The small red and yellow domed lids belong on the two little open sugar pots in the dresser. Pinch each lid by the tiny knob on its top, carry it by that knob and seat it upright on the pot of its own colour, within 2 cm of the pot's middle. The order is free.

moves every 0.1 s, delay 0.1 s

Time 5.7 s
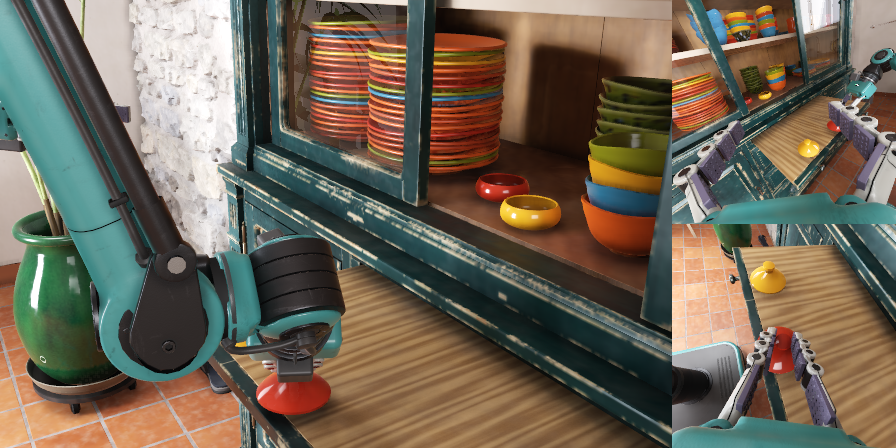C520 R489598416494567574600500507023e436478348 L427548473599507486486501401116e372476411

R505435506501510500500
R511435515501510500500
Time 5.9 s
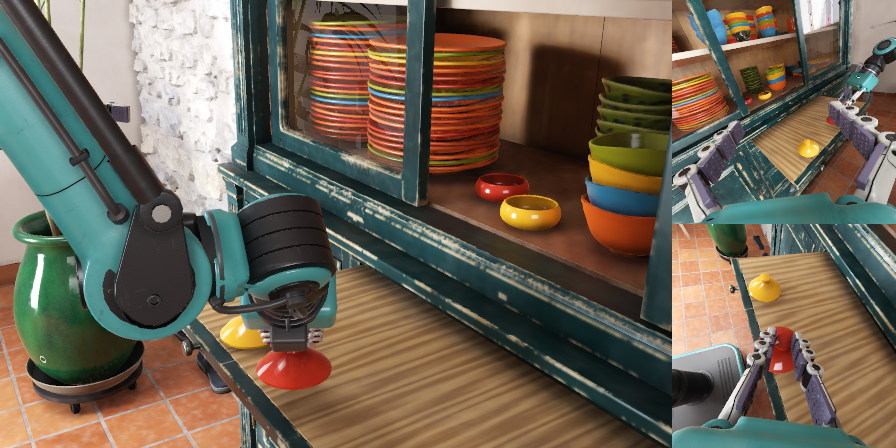C520 R490586416499568573600500501023e422476343 L427548473599507486485501401116e372476411

R519440524502511500500
R528451536502511500500
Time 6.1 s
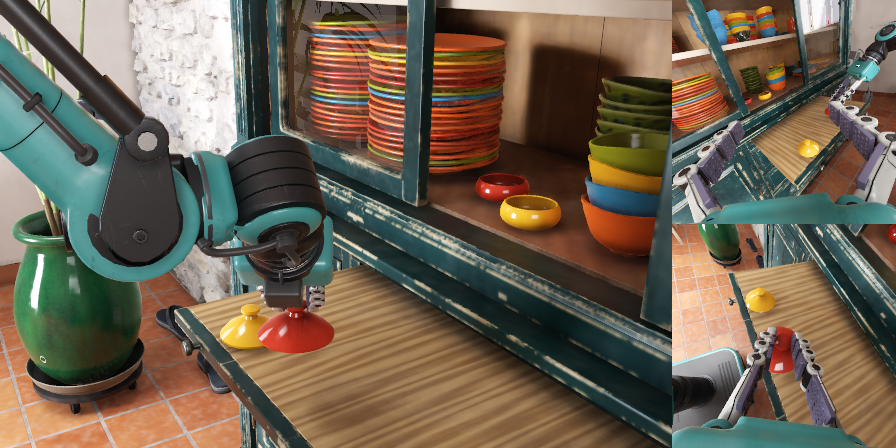C520 R491578418502568573600500497023e413476339 L426548473599507486485501401116e372476411

R536463545502511499500
R541476552501511499500
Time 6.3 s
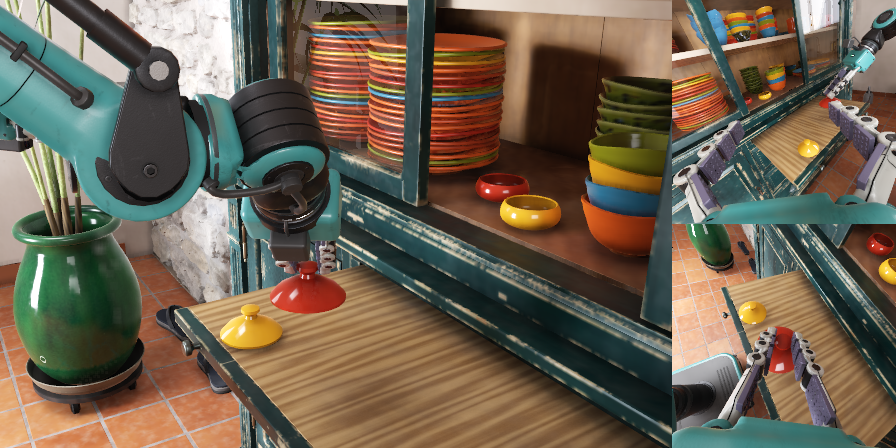C520 R496571424507568573600501491023e412476339 L427548473599507486486501401116e372476411

R543485555501511499500
R544491556501511500500
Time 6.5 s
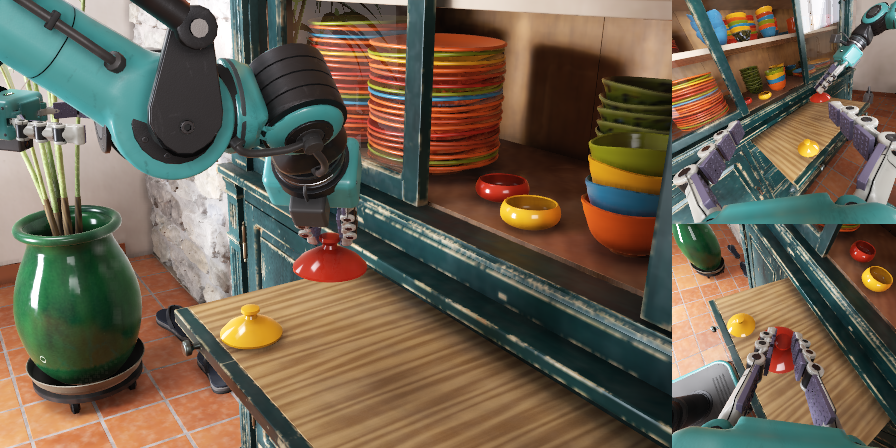C520 R504567435512568573599500483023e418476341 L427548473599507486486501401116e372476411

R544493557501510500500
R544494557501510500500
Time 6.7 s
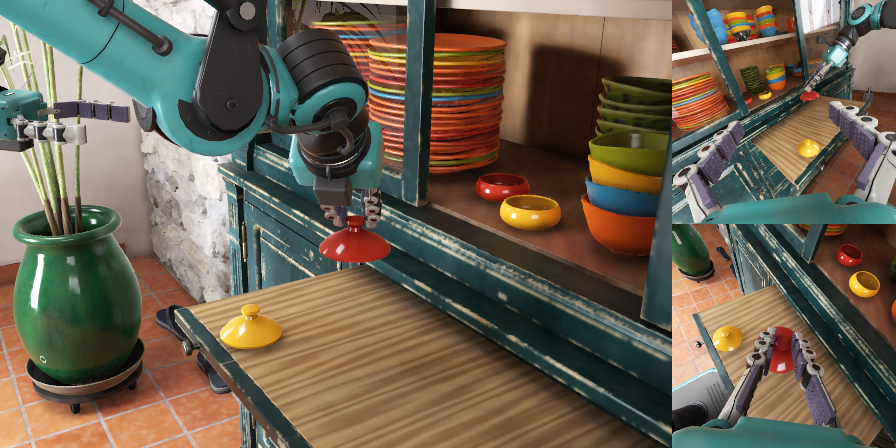C520 R511566444516568572597501478023e424476346 L427548473599507486486501401116e372476411

R544494557501511499500
R545494556501511499500
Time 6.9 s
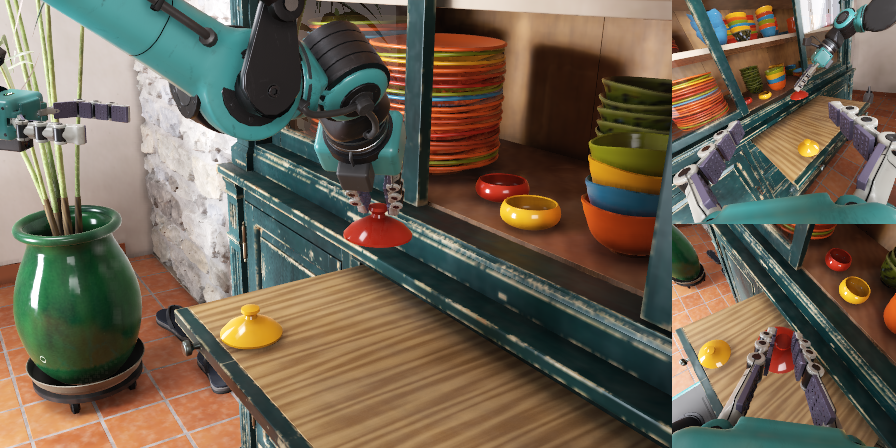C520 R518565453520568571596501472023e431477351 L427548473599507486486501401116e372476411

R544494556501511499500
R544494556501511499500
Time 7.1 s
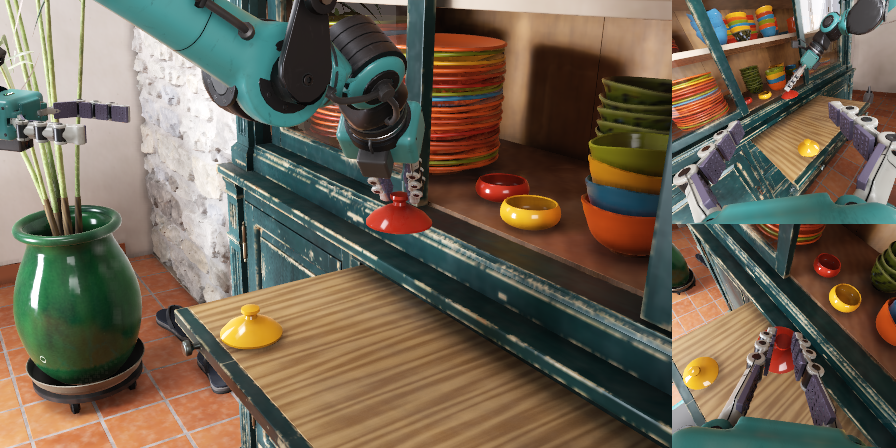C520 R524564460523567570595500468023e436479357 L427548473599507486486501401116e372476411

R544495557501511499500
R544495557501511499500
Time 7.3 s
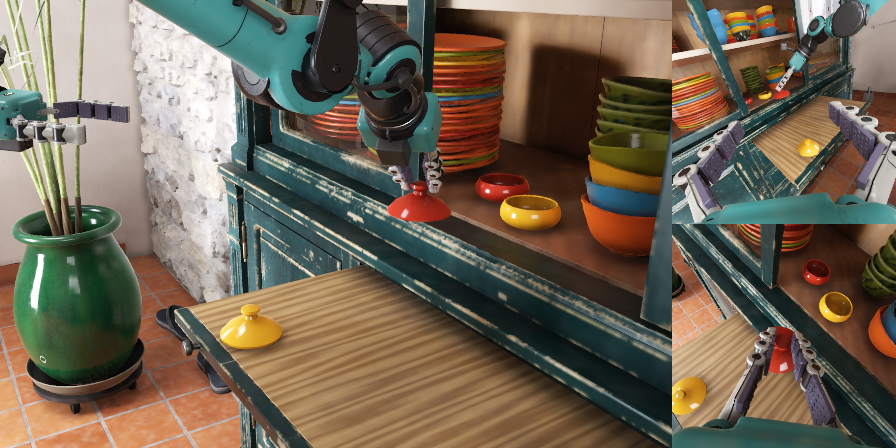C520 R533564472529567568592500461023e441482363 L427548473599507486486501401116e372476411

R544495556501510500500
R541495551501510500500
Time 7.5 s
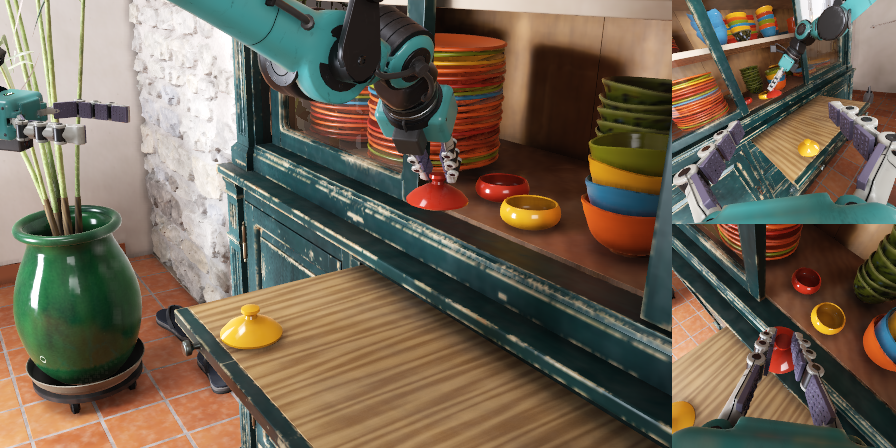C520 R538563479532567567590500457023e447486370 L427548473599507486486501401116e372476411

R537495546501509499500
R529496536501507499500
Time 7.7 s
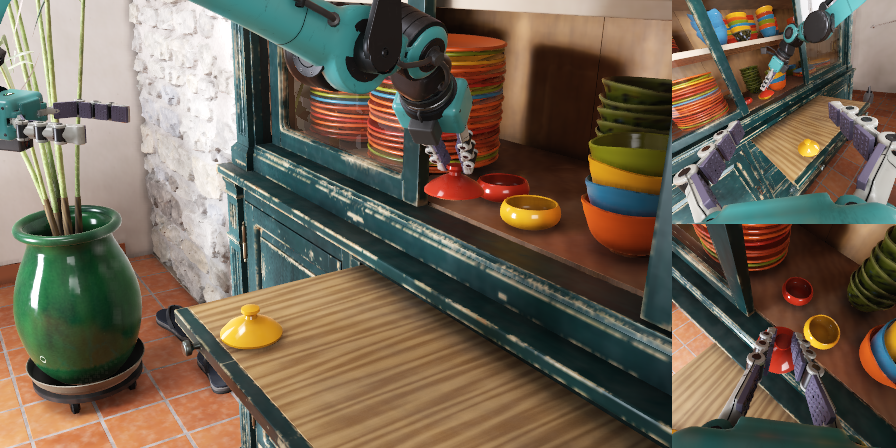C520 R545563487535568565588501452023e451490375 L427548473599507486486501401116e372476411

R520496526500505499500
R512497514
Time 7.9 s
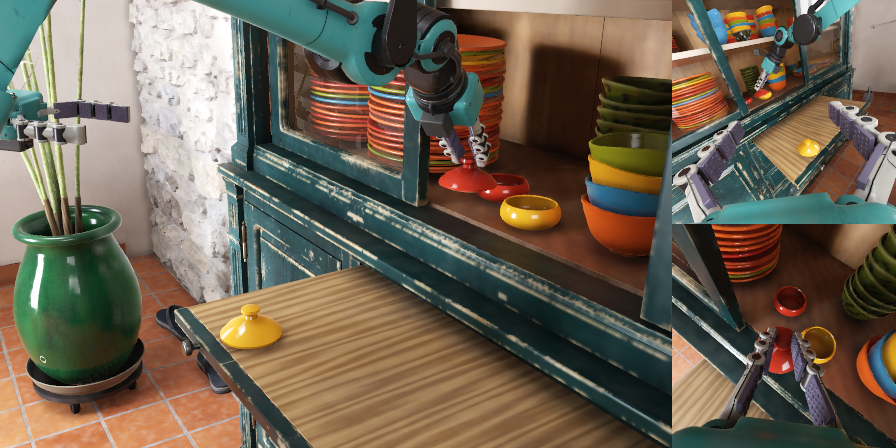C520 R549562493538567564586500449023e454493379 L427548473599507486486501401116e372476411

hold
hold
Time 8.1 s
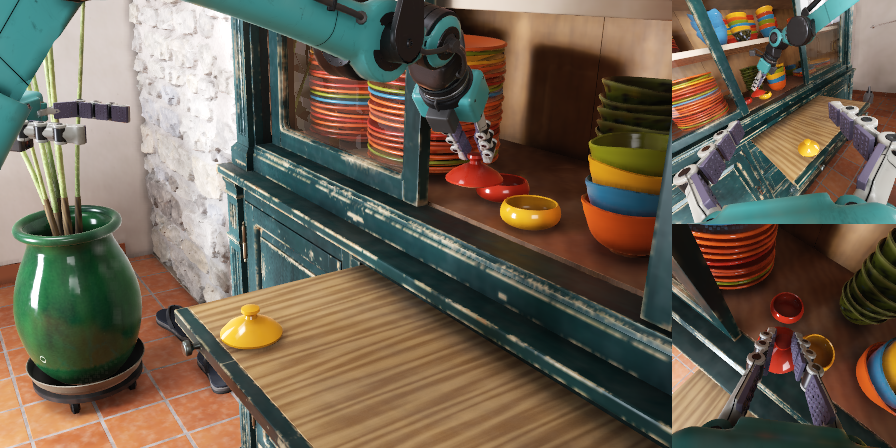C520 R551562496539567563585500448023e455495381 L427548473599507486486501401116e372476411

hold
R500499499
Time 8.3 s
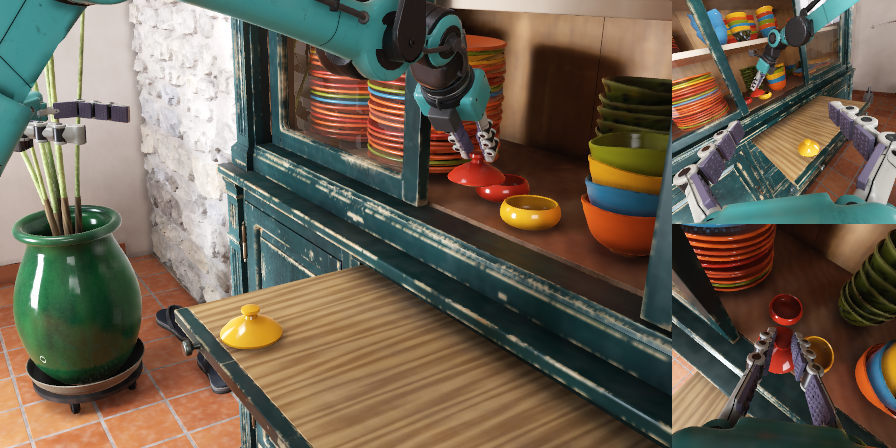C520 R551562496539567563585500447023e455495381 L427548473599507486486501401116e372476411

hold
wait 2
R499497498
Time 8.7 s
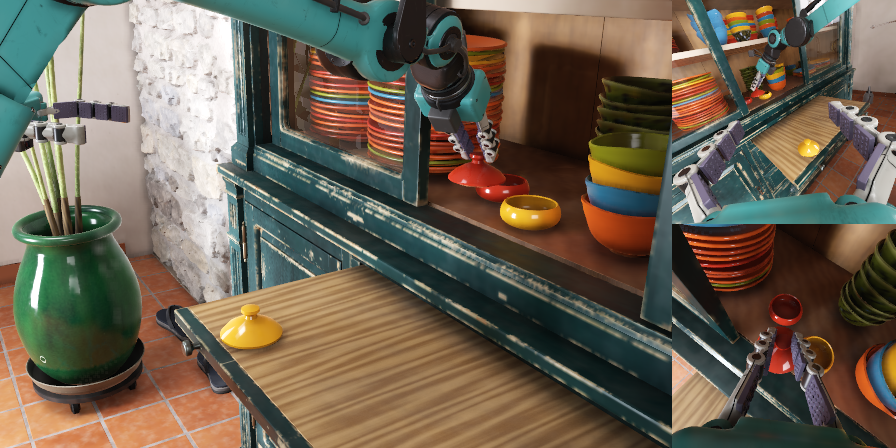C520 R552562496539567563585500447023e455495381 L427548473599507486486501401116e372476411

hold
hold
R499497498
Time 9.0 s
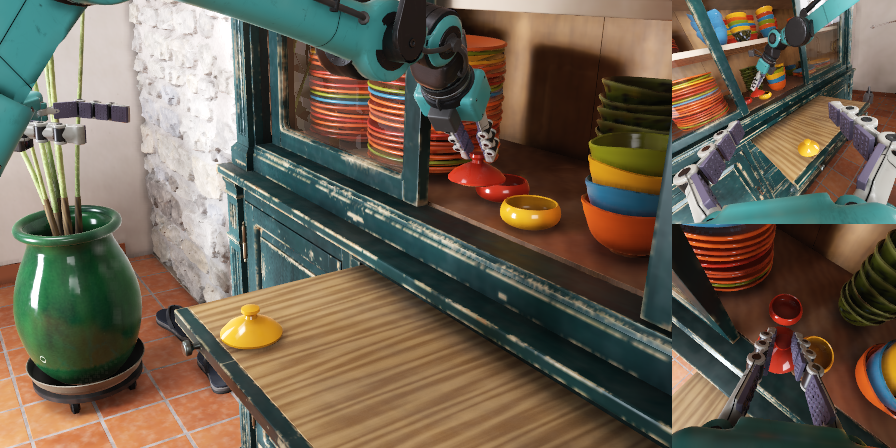C520 R551562496539567563585500447023e455495381 L427548473599507486486501401116e372476411

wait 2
R503498503
R507499509
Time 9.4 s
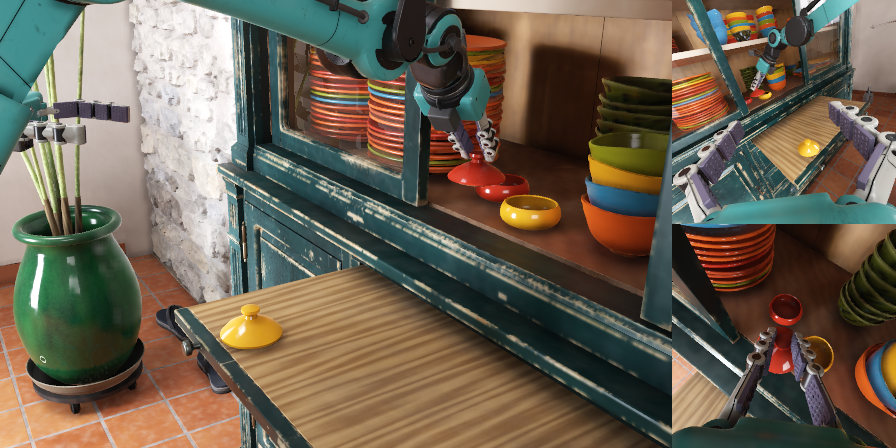C520 R552562497539567563585500447023e455495381 L427548473599507486486501401116e372476411

R513500519
R518501528
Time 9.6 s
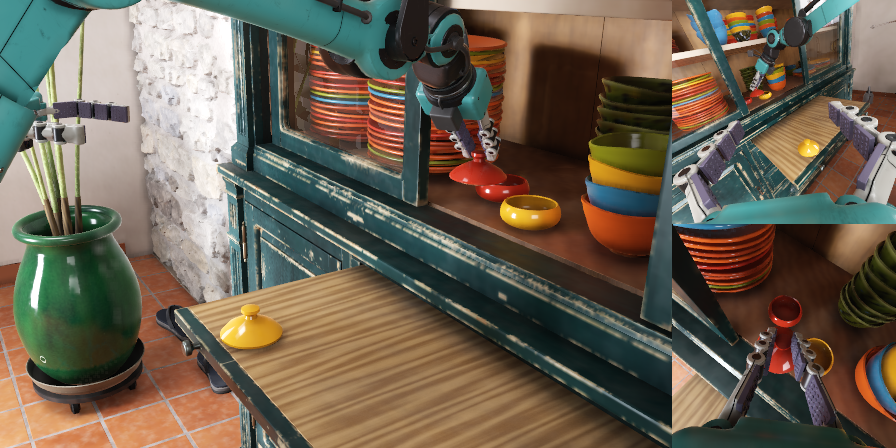C520 R553562499539567563585500447023e457497383 L427548473599507486486501401116e372476411

R523502536
R527503542
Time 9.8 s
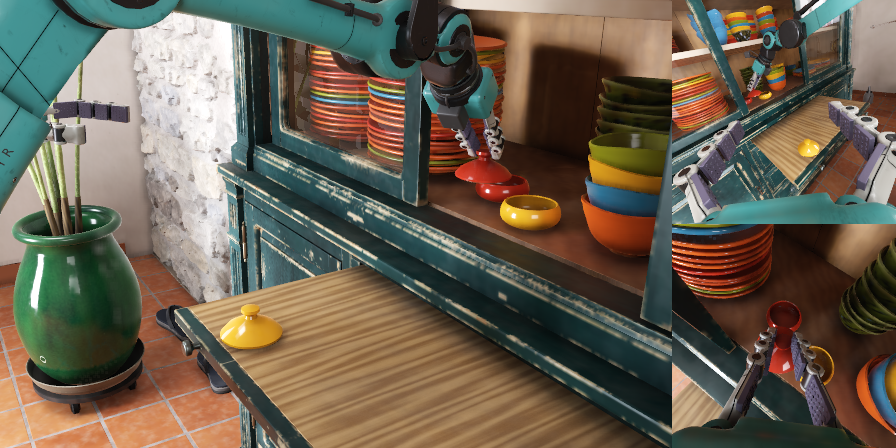C520 R558563506539568563585500448023e460502387 L427548473599507486486501401116e372476411

R527503542
R525504539
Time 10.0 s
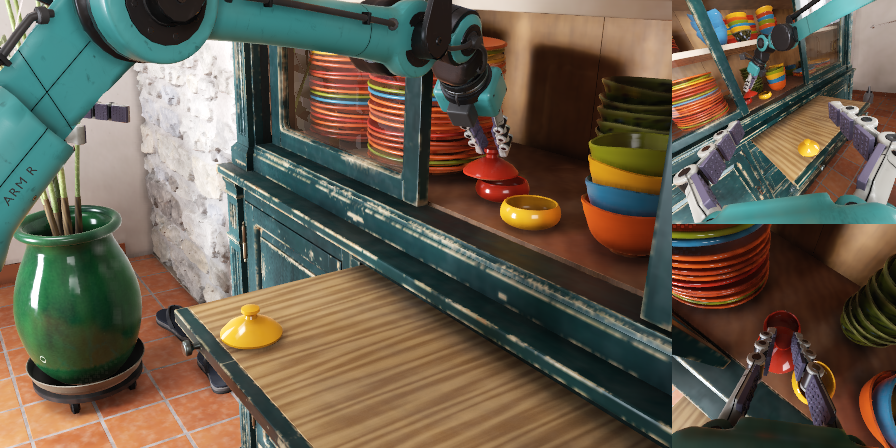C520 R563564513538568562585500447023e465511393 L427548473599507486486501401116e372476411

R518507529
R512509519
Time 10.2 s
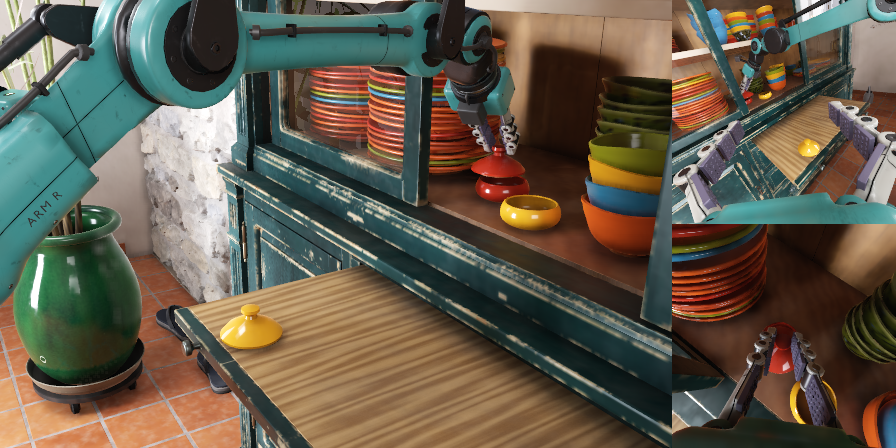C520 R565565518538568562585500448023e468520398 L427548473599507486486501401116e372476411

R506509509
R503507503
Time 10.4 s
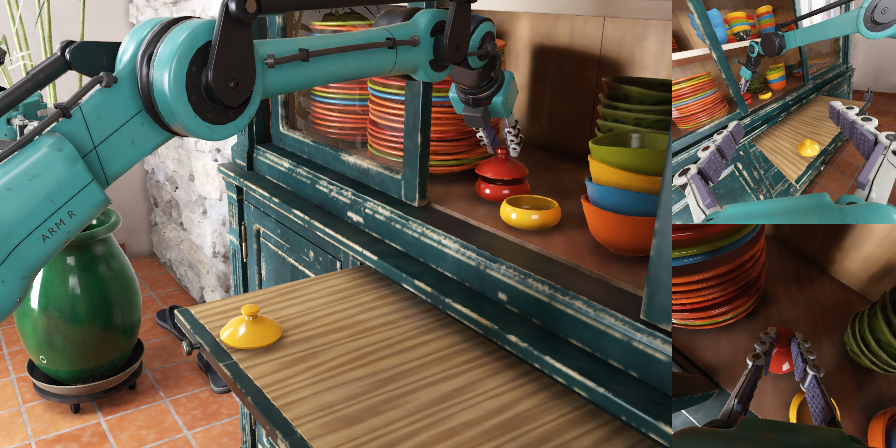C520 R567567520539567563585500447023e470525400 L427548473599507486486501401116e372476411

R500506500
R500505499
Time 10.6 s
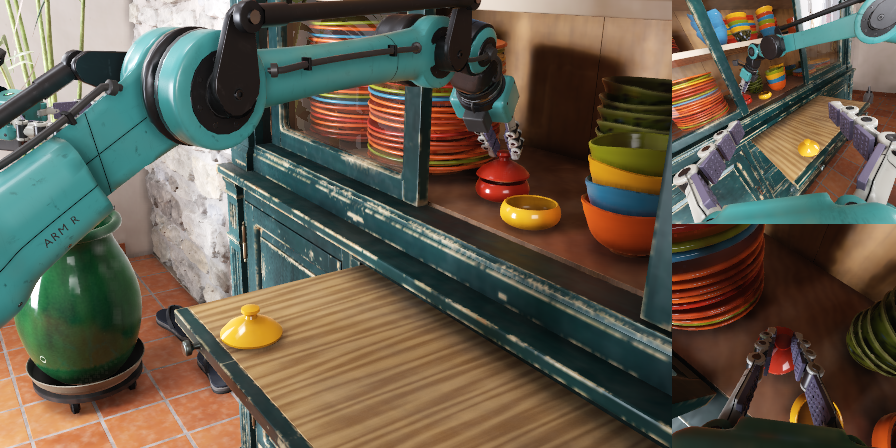C520 R567568520539567563585500447023e470525400 L427548473599507486486501401116e372476411

R500504498
R500502498
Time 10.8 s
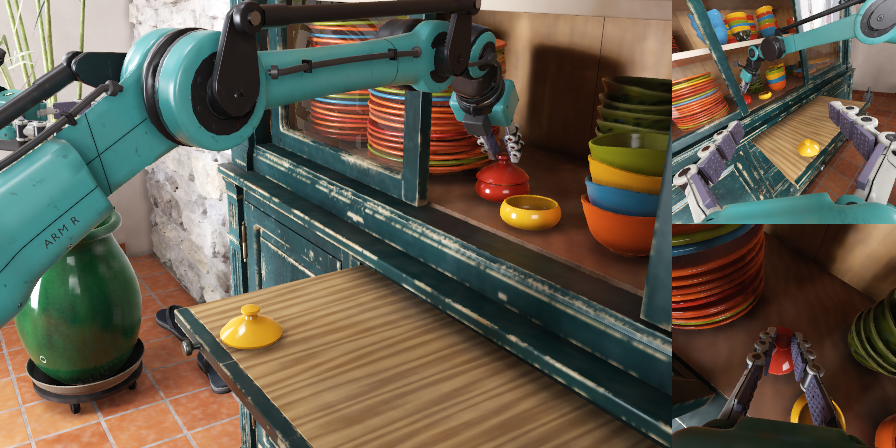C520 R567569520539567563585500447023e470525400 L427548473599507486486501401116e372476411

R499501498
hold
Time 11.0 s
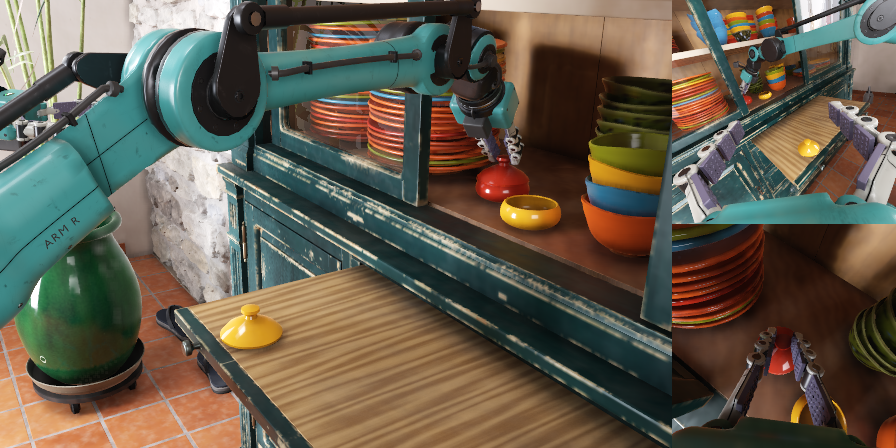C520 R567570520539567563585500447023e470525400 L427548473599507486486501401116e372476411

hold
hold
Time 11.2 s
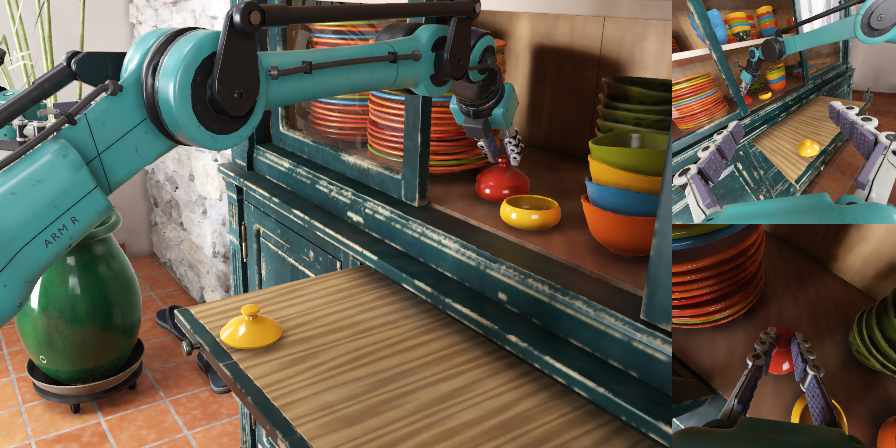C520 R567570520539567563585500447023e470525400 L427548473599507486486501401116e372476411

hold
R500498498500500500525
R500497498
hold
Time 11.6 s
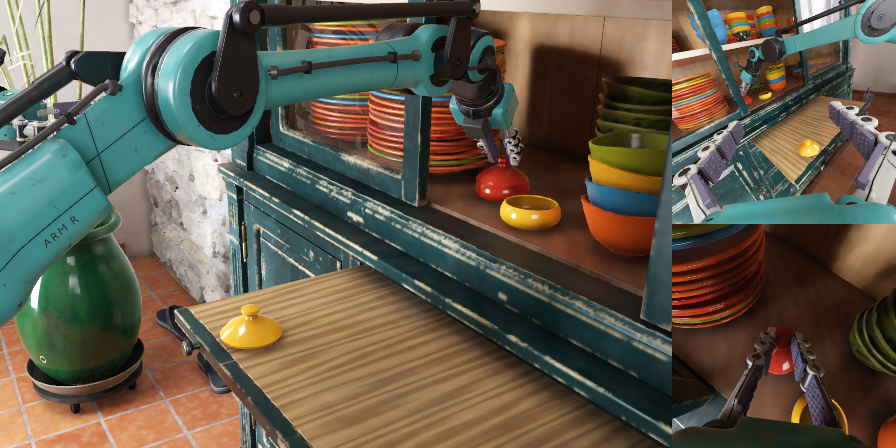C520 R567570520539567563585500447023e470525400 L427548473599507486486501401116e372476411

hold
hold
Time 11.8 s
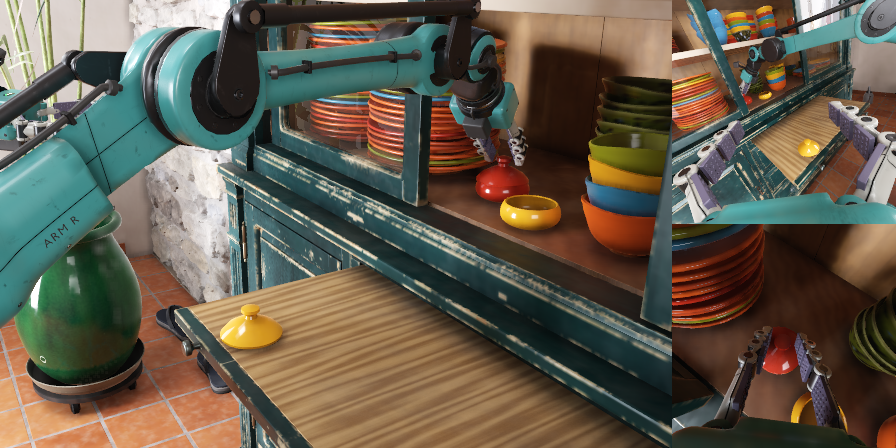C520 R567569520539567563585500447048e470525400 L427548473599507486486501401116e372476411

hold
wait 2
R496493494
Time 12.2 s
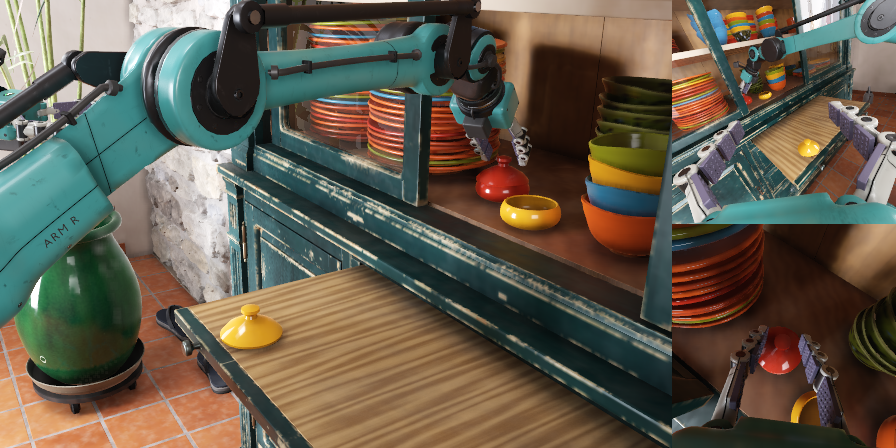C520 R567569520539567563585500447048e470525400 L427548473599507486486501401116e372476411

R493488488
R486482477
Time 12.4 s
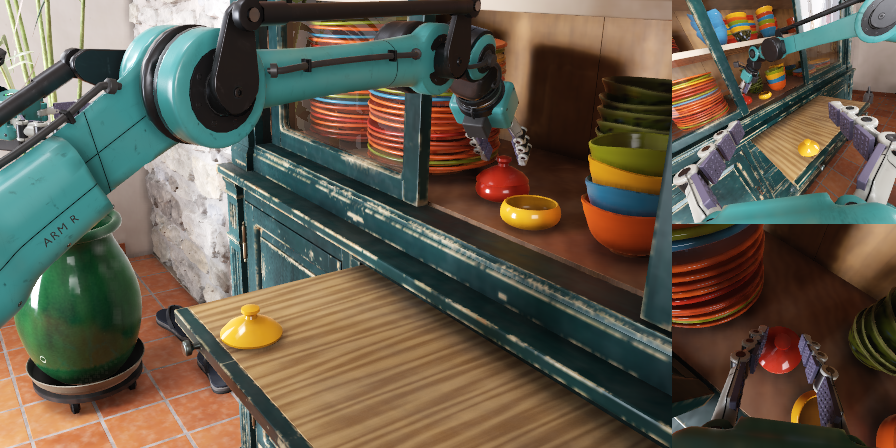C520 R566568519539567563585500447048e469522399 L427548473599507486486501401116e372476411

R479480467500499500500
R470484457500497500500
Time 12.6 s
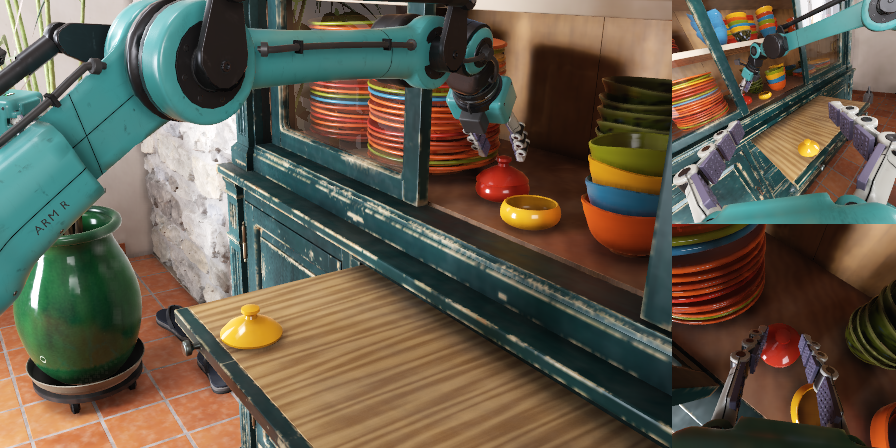C520 R562565513539567563585500448048e466515395 L427548473599507486485501401116e372476411

R462491451499495501500
R455500451498494501500
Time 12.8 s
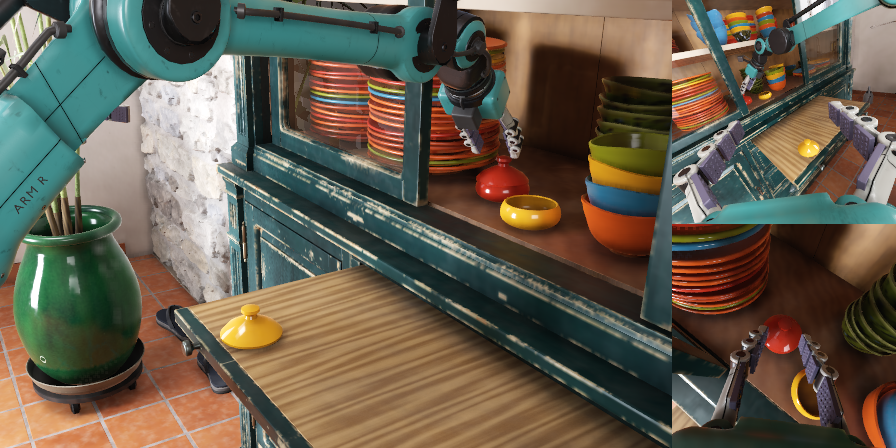C520 R558564507538567564586500449048e462505389 L427548473599507486485501401116e372476411

R449507454498493501500
R446512458498493501500
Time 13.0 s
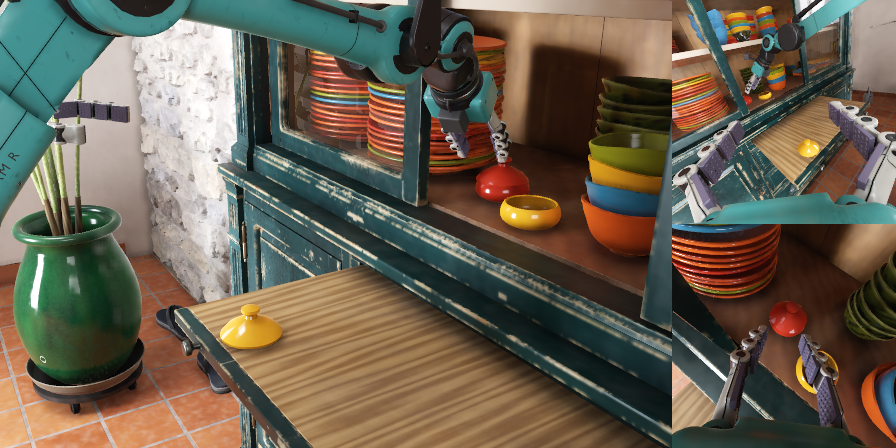C520 R550564500535568565588500452048e457497383 L427548473599507486485501401116e372476411

R444515460498493501500
R442517462497493502500
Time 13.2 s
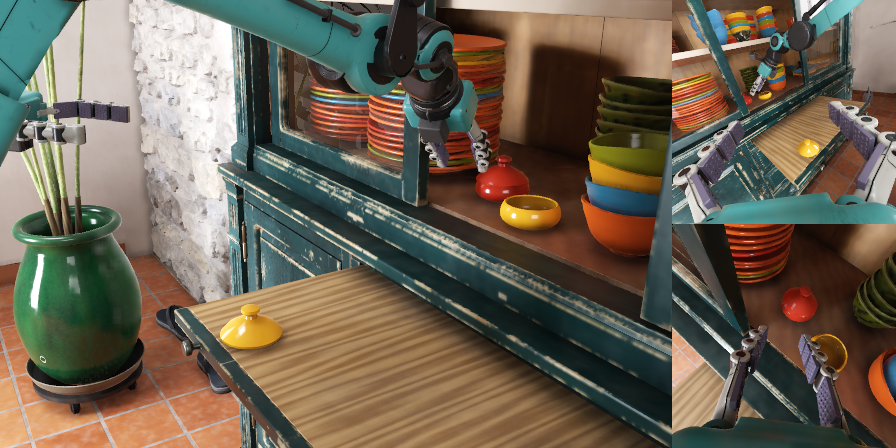C520 R542567493533568566590499456048e451491378 L427548473599507486485501401116e372476411

R442518464497492502500
R441518465497492501500
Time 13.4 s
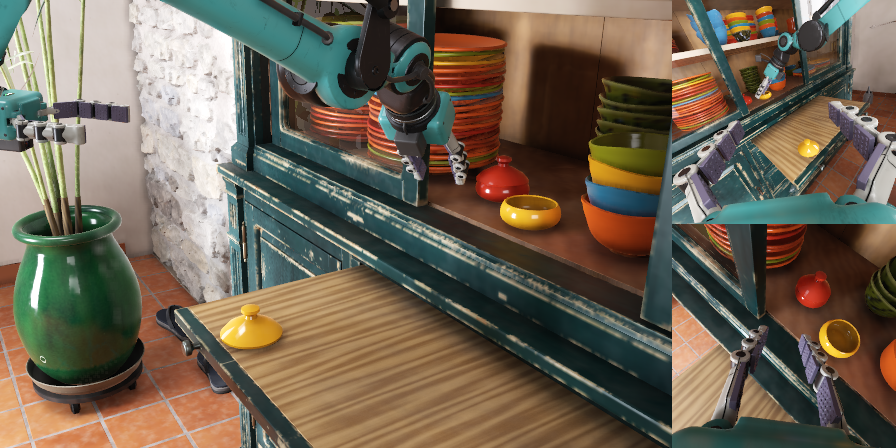C520 R532570487530569566591499459048e447487373 L427548473599507486485501401116e372476411

R441519465498492501500
R441519465498493501500
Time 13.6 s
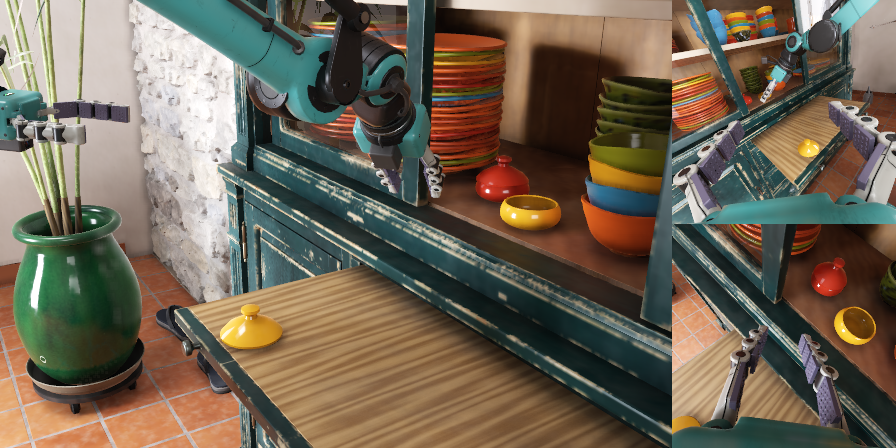C520 R521574480526570566593499464048e442484369 L427548473599507486485501401116e372476411

R442518465498493501500
R442518465497493502500
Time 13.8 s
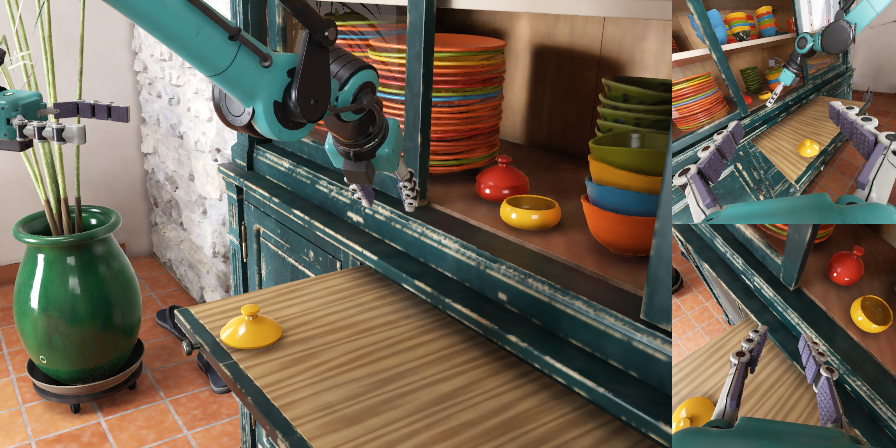C520 R514576476524570567594499466048e438482365 L427548473599507486485501401116e372476411

R442518465497493502500
R442518465497493501500
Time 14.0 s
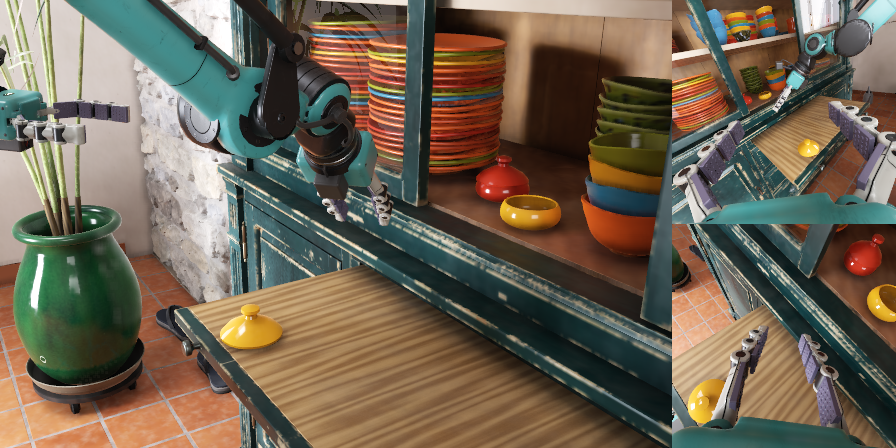C520 R504580470521572567595499470048e434480361 L427548473599507486485501401116e372476411

R442518465498493501500
R442519465498493501500
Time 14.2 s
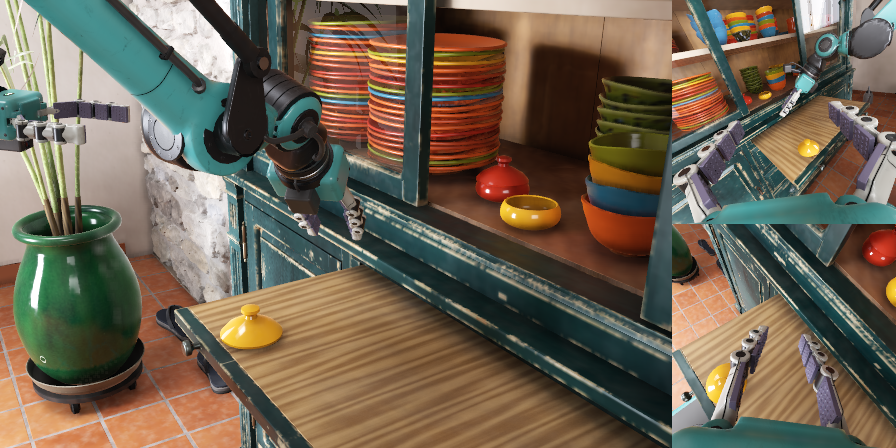C520 R493583463518572566597499474048e431478358 L427548473599507486485501401116e372476411

R443518466498493501500
R447517468498493501500
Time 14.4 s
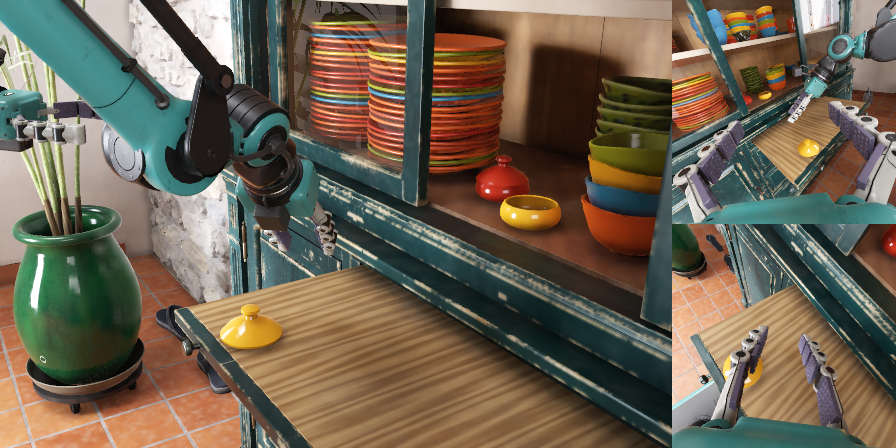C520 R484587458516573566598499478048e427477354 L427548473599507486485501401116e372476411

R453514471498494501500
R464511477499495501500
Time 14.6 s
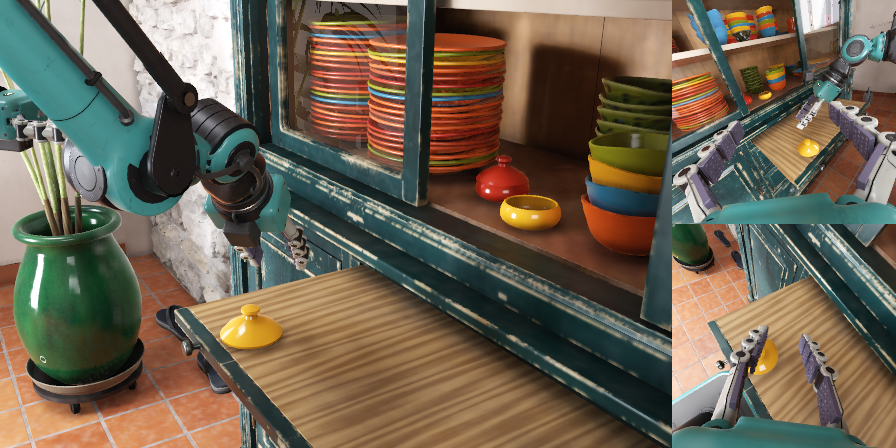C520 R476589453513574566598499481048e425477351 L427548473599507486486501401116e372476411

R474507484499496501500
R485504491
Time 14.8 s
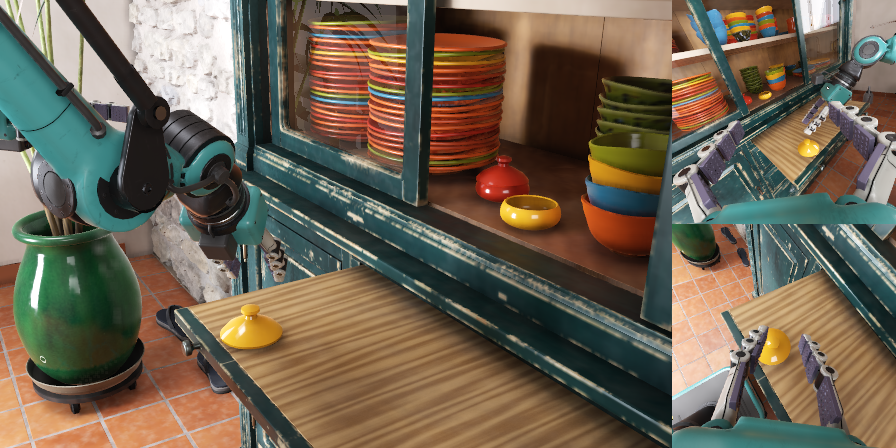C520 R473590451512574566599499483048e423476350 L427548473599507486486501401116e372476411

R492501495
hold
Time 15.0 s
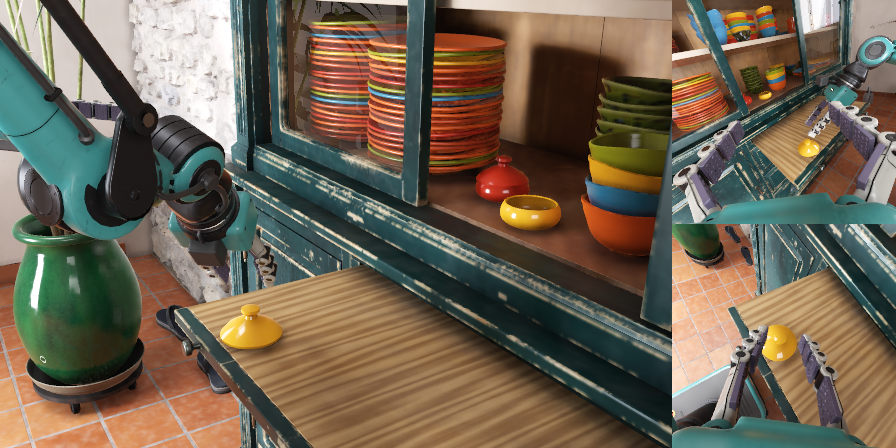C520 R471591450511574566599500484048e423476349 L427548473599507486486501401116e372476411

hold
hold
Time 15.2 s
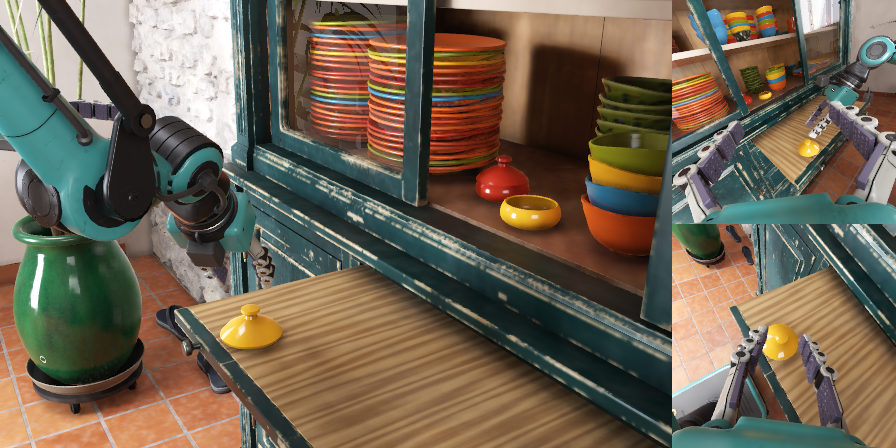C520 R471591450511574566599500484048e423476349 L427548473599507486486501401116e372476411

R500504503
R501510506
R502517510
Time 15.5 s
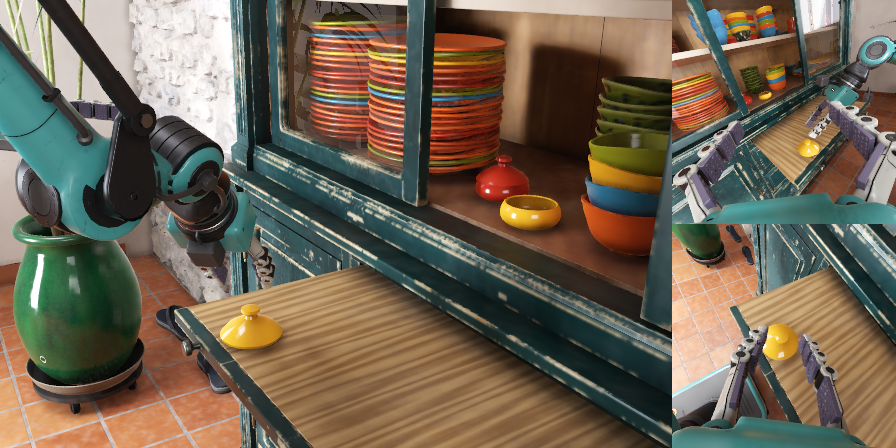C520 R471592451511574566599500484048e424477351 L427548473599507486486501401116e372476411

R502522512
R502523510
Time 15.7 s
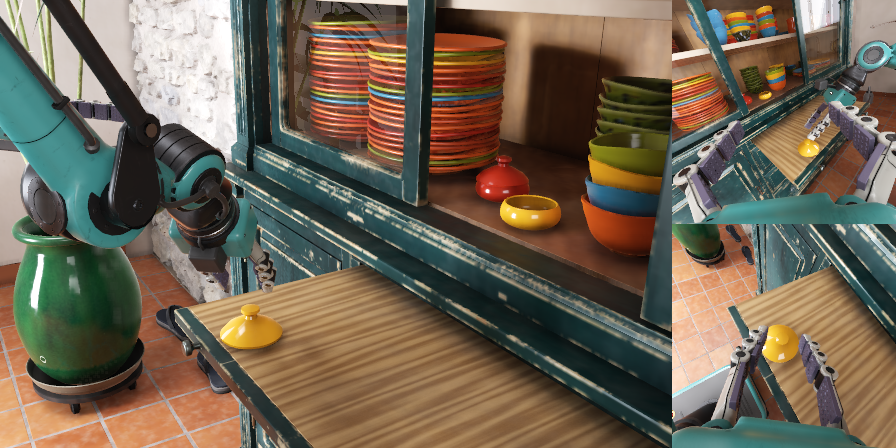C520 R471595452511574566599500484048e427478356 L427548473599507486486501401116e372476411

R501521507
R500517503
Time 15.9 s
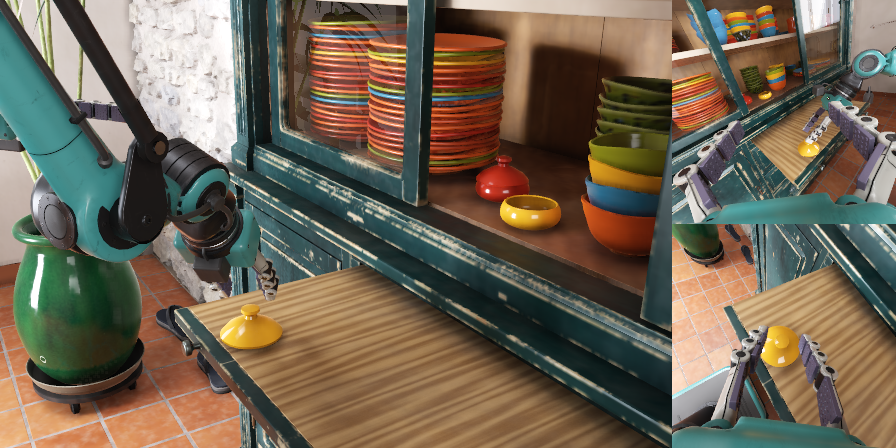C520 R472600455511574566599500484048e431479361 L427548473599507486486501401116e372476411

R500513500500500500460
R500508500500500500460
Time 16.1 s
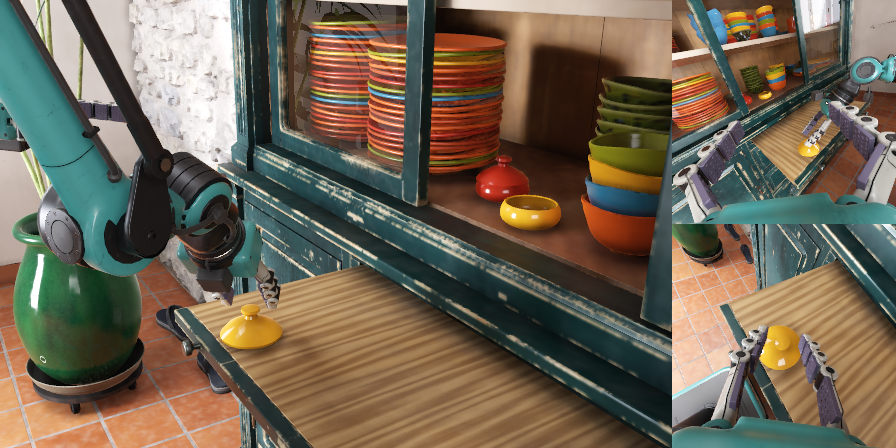C520 R472602455511574566599500484048e432480364 L427548473599507486486501401116e372476411

R500503500499500500460
hold
